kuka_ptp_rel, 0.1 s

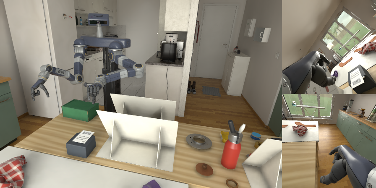R joints -26 44 25 76 -3 -72 23, 655 -42 170, 11 49 -87, 97 -22 0, 55, tips 15 -1 124, 15 95 125, 6 44 74, -10 40 66, -21 39 60. L joints 69 75 -102 97 -16 -57 87, 620 417 243, 60 43 -67, -67 -18 -72, 30, tips 15 -17 124, 15 -79 125, 6 -43 75, -10 -40 66, -21 -39 60. Torso joints 603. Base. Camera 1362 1159 687, -82 -44 -36, -48 88 3

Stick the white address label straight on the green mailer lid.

R: PTP_REL {A1 -0.03, A2 -0.15, A3 0.03, A4 -0.01, A5 0.05, A6 0.16, A7 -0.01}
R: GRIP(55.7)
L: PTP_REL {A1 -1.31, A2 -1.52, A3 -0.07, A4 -3.59, A5 -2.02, A6 1.80, A7 1.34}
L: GRIP(26.4)
L: SET_thumb({thumb_x 1.0, thumb_y -8.3, thumb_z -1.0})
L: SET_index({index_x 1.0, index_y 8.2, index_z -0.9})
L: SET_middle({middle_x -0.1, middle_y 0.1, middle_z -2.1})
L: SET_ring({ring_x 0.1, ring_y -0.9, ring_z -2.4})
L: SET_little({little_x -0.2, little_y 0.1, little_z -0.9})
SET_torso({t1 1.3})
